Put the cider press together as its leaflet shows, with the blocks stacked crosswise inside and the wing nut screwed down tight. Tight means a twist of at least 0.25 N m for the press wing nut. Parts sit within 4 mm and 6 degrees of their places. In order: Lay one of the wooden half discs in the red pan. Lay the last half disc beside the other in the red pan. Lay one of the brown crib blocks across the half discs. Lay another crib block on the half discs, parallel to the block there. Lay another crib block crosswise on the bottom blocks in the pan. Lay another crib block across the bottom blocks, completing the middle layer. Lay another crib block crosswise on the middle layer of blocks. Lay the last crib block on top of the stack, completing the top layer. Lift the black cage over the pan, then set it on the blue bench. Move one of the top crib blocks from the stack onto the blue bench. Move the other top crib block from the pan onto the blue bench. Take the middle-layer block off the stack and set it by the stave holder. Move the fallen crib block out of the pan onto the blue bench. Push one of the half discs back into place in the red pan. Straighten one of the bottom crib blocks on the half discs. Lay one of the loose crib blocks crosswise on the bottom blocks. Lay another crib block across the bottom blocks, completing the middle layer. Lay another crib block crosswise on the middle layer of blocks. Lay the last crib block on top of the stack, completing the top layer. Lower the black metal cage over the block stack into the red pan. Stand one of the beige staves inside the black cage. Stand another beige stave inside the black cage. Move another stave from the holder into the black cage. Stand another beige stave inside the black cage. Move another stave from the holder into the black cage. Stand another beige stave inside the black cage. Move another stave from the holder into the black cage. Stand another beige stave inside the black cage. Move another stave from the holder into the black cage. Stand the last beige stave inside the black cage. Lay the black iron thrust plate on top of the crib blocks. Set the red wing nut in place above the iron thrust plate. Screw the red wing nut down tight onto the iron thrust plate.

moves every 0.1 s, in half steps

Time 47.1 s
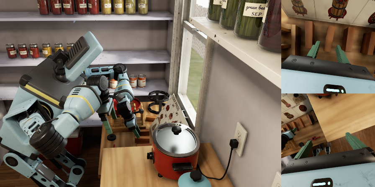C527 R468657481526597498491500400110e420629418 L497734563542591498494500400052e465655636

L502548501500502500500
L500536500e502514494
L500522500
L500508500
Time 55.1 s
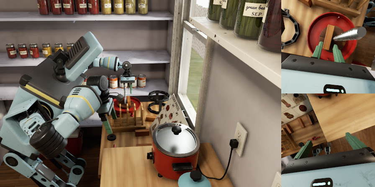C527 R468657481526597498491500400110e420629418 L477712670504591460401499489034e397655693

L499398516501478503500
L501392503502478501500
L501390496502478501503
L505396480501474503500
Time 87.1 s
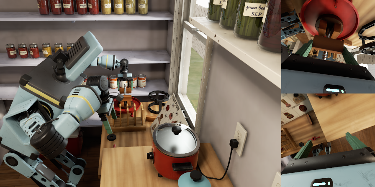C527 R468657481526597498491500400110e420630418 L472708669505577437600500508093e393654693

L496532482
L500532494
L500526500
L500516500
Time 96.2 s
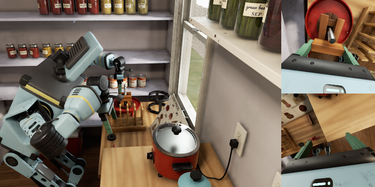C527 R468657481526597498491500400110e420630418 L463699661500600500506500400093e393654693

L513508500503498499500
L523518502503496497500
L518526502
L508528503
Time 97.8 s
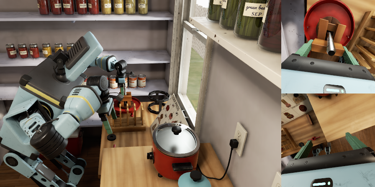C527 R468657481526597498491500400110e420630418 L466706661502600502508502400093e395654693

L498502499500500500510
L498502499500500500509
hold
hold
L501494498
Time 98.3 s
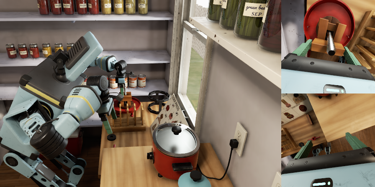C527 R468657481526597498491500400110e420630418 L466706661502600502508502400102e395654693

L501466498
L500442494
L495446465501502498500
L490466431
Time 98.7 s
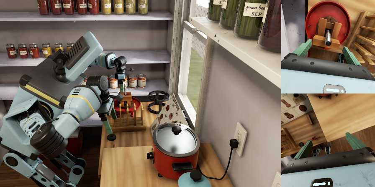C527 R468657481526597498491500400110e420630418 L466697658503600502508502400102e396653693

L487486409499500497500
L487498398499500496496
L486502394
Re500500500 L486504394501502498493e567486483
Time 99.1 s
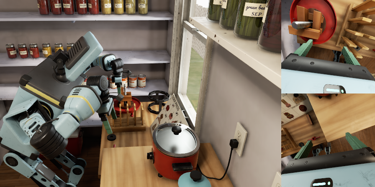C527 R468657481526597498491500400110e420630418 L463695637506600502507502400098e406652691

L486504394499502496500
L486502394499500496495
L484504393499500497500
L487504392499502496495
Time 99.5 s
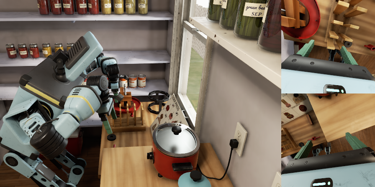C527 R468657481526597498491500400110e420630418 L459696614509600502507501400088e424649684

L489504392e603482434
L493506394501500496495e602480421
L503512395501500496500e597486411
L515518397499502496494
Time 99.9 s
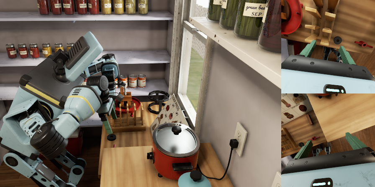C527 R468657481526597498491500400110e420630418 L457698590512599502506502400078e446646667

L529524400499502496500
L539532406499500496495
L550536412500500494500
L556538418500502494500e542514417
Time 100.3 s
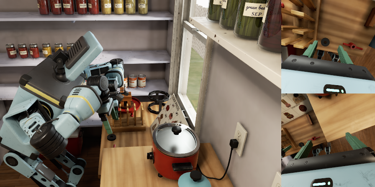C527 R468657481526597498491500400110e420629418 L465704569516599502505501400067e461648646

L559540421498502495500e533518425
L563540422498502495496e527520423
L565540423500500494500
L565540423500500494500
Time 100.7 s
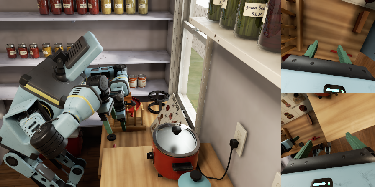C527 R468656481526597498491500400110e420629418 L477713552519598502504501400063e467652628

L563542422498502493500
L565542423498502493497
L565540423
L565538423499502496494
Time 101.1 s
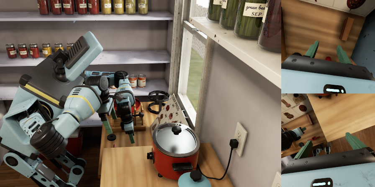C527 R468657481526597497491500400110e420629418 L490722534522598501504501400060e469658610

L559536429498502493500
L553532440
L537522460499500496500
L522512478
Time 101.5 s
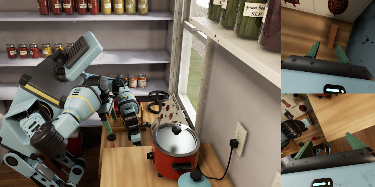C527 R468657481526597498491500400110e420629418 L500728521525597501503500400054e467663595

L511506493
hold
hold
hold
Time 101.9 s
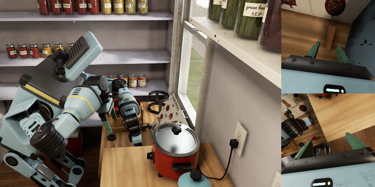C527 R468657481526597498491500400110e420629418 L501729520525597501503500400054e467663593

L501522496
L500544494
L499556496
L503550499
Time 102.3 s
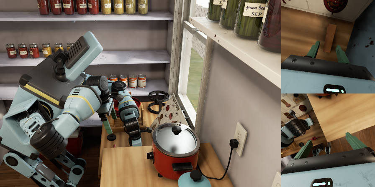C527 R468657481526597498491500400110e420630418 L501737519525597501503500400054e466668591

L500536500
L500522500
hold
hold
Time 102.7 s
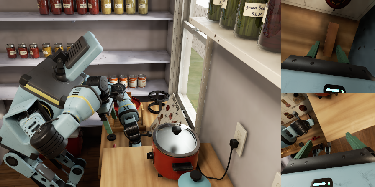C527 R468657481526597498491500400110e420629418 L501742519525597501503500400054e465671591

hold
L496504499501500498500
L494506500501500498462
hold
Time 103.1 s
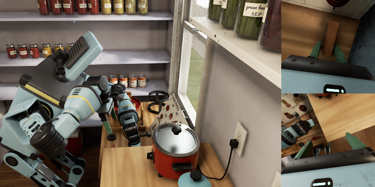C527 R468657481526597498491500400110e420629418 L500743519526596501503500400037e465671591

hold
hold
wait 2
L500496500
L499468502e506476506
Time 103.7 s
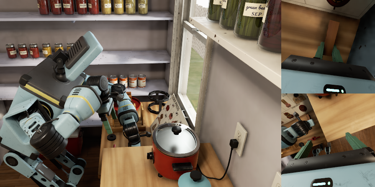C527 R468657481526597498491500400110e420630418 L500742519526597501503500400025e465671591

L499438510500498500500e512458519
L497428539500486500500
L493432569499472502500
L491436588499464502500
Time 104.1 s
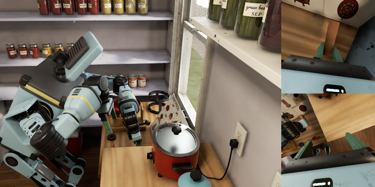C527 R468657481526597498491500400110e420630418 L500727529526596504516499401025e468662600

L489440593500462500500
L489440593502462501500
L489440593502460501500
L489440593501460503500
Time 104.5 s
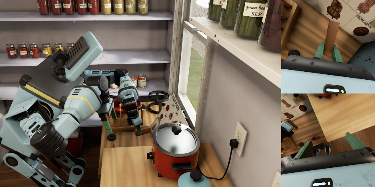C527 R468657481526597498491500400110e420630418 L498715549524596511544499410025e469655617

L490440596499462502500
L490440596500462500500e483462574
L488442595502462501500
L488448595501462503500
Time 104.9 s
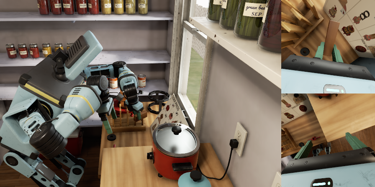C527 R468656481526597498491500400110e420629418 L496703567521596516564499423025e465648634

L488458600501460503500
L489464604500460500500
L487472605500462500500
L487482605500462500500
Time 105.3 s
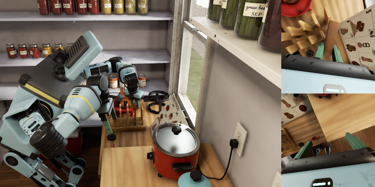C527 R468657481526597498491500400110e420629418 L494695589515597521584499445025e458645650

L486490607501462503500
L488496608501462503500
L487500610502462501500e445502568
L487500610500462500500e442500562
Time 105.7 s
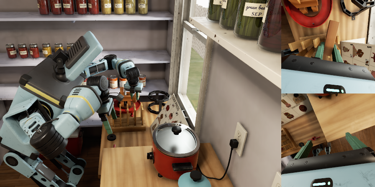C527 R469657481526597498491500400110e420629418 L491695616507597525597500475025e447646666

L485500609500462500500e440504557
L486500607500462500500
L484502607502464501500
L480506601502472501500
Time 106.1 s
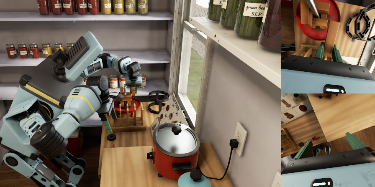C527 R468657481526597498491500400110e420630418 L488694639500597526600500502025e434648678

L473510590500482500500
L467514577
L468516563
L478512539
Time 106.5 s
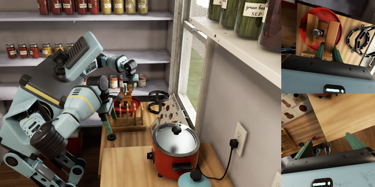C527 R468657481526597498491500400110e420630418 L482698655498597526600500507025e421650685

L489506519
hold
L499500502
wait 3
L491510501502498501500
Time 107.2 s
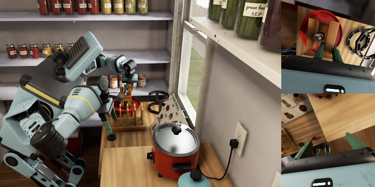C527 R468657481526597498491500400110e420630418 L481698656498597526600500507025e418651687

L485522501504498499500
L489528500
L496528499
L498522499
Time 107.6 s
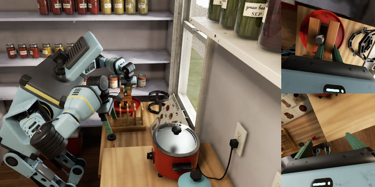C527 R468657481526597498491500400110e420630418 L479703657498596528600500508025e417652687

L500516500
L500510500
L500506500
L500502500
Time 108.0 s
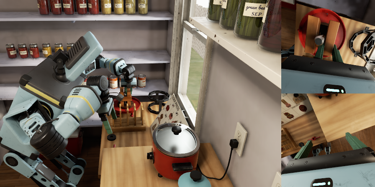C527 R468657481526597498491500400110e420630418 L479706657498596527600499508025e417653687

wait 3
L500500500
L501500498
L499500496
hold
L501500498500500500510
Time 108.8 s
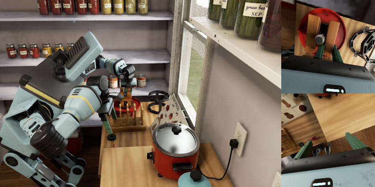C527 R468657481526597498491500400110e420630418 L479706656498596527600499508025e417653687

L500500500500500500509
L500500500
hold
L500496500
L500470500
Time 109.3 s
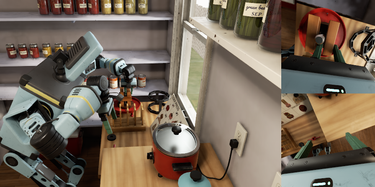C527 R468657481526597498491500400110e420630418 L479706656498596528600499508034e417653687

L504444499497498501500e504482499
L524440504487496500500e512480496
L548450508478492497500e515486493
L572464512466488494500e523492489
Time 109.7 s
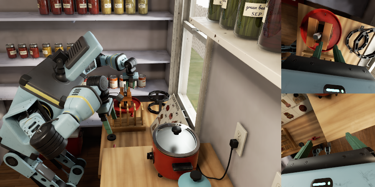C527 R468657481526597498491500400110e420630418 L482695656498598522600500510034e419650686

L588478516458484492503e532494488
L593500518455482491500e531500485
L592520515451482487503
L586540515454482486500
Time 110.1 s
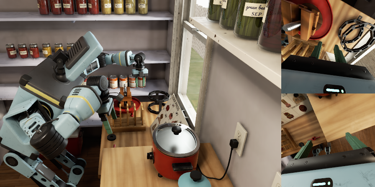C527 R468657481526597498491500400110e420630418 L503694659503599486597501523040e426650683

L579554515457482485506
L572556512461484484500
L564550512467486486500
L544536509478490490500
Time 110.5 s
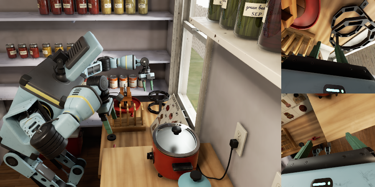C527 R468657481526597498491500400110e420630418 L518704662514590458594501534046e433656678

L523522506489494494500
L508510503495498496500
hold
L500500500
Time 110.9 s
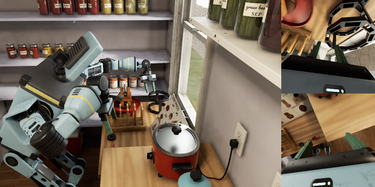C527 R468657481526597498491500400110e420630418 L521707662518587453593500536046e435658677

hold
L501504498
L498526495500498500500
L494548494
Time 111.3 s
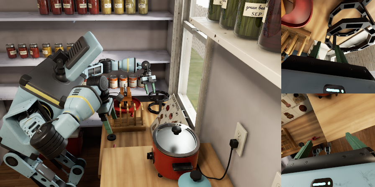C527 R468657481526597498491500400110e420630418 L521711661518587453593500537046e434658677

L493558495502498501500
L496554499
L499540502
L502522501
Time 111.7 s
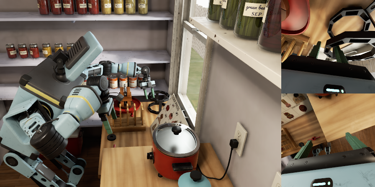C527 R468657481526597498491500400110e420630418 L520721661518587454593500537046e434662677

L500510500
hold
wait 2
L498498499
L496498499498498499462
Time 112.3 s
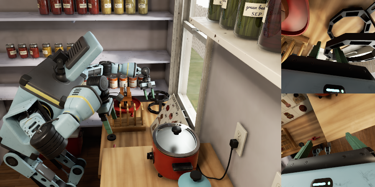C527 R468657481526597498491500400110e420630418 L520722661518587454593500537046e434663677

hold
hold
hold
hold
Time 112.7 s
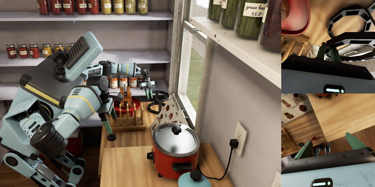C527 R468657481526597498491500400110e420630418 L520721661519586453593500538018e433663678

hold
L499498502
L497470501
L493438502
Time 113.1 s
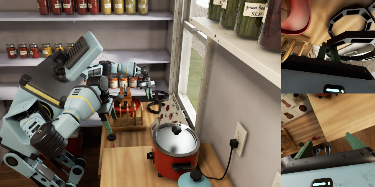C527 R469657481526597498491500400110e420630418 L519720661517587454593502538016e433662678

L479408495
L458394492
L447394494499500496500
L443398493
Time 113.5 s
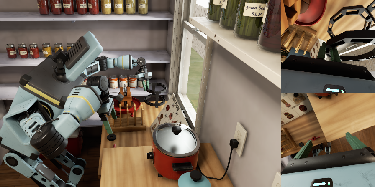C527 R468657481526597498491500400110e420630418 L512700660518587454592501539016e424655684

L444402491
L444400491
L442400490
L439400492499500496500
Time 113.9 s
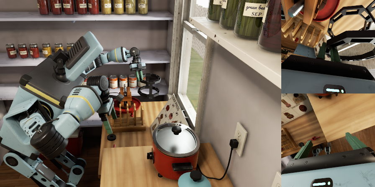C527 R469657481526597498491500400110e420630418 L500679659518587454592501539016e414651688

L436406490
L427414490
L413432489497500497500
L401450487
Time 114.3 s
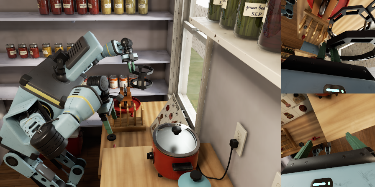C527 R469657481526597498491500400110e420630418 L484662657519587454592501540016e404650691

L395472487
L393488486e409518511
L399508486e407526506
L411526488501500496500e409528500
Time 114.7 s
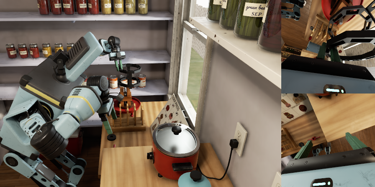C527 R468657481526597498491500400110e420630418 L462660655520587454591501541016e386653693

L445544494e427520496
L480554497e451514496
L498542499501500498500e473506497
L500520500e487504500
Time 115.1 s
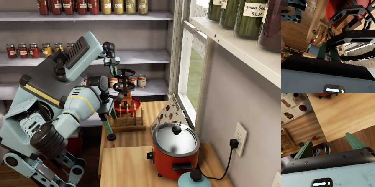C527 R469657481526597498491500400110e420630418 L454671654520587454591501541016e374656693

L500504500
L500498500
hold
hold
hold
